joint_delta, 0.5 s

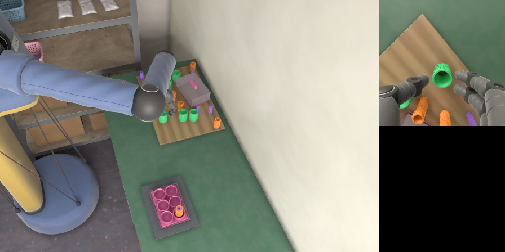R joints 90 39 -114 105 -67 -6 22, 708 -221 948, 0 0 -100, -68 74 0, 49, tips 0 -36 176, 15 35 178, -15 35 178. Torso joints 893. Camera 334 -1280 2363, 26 53 -81, 92 -38 5

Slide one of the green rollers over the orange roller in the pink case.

R487498499491509492497499t500499500i500500500m500500500
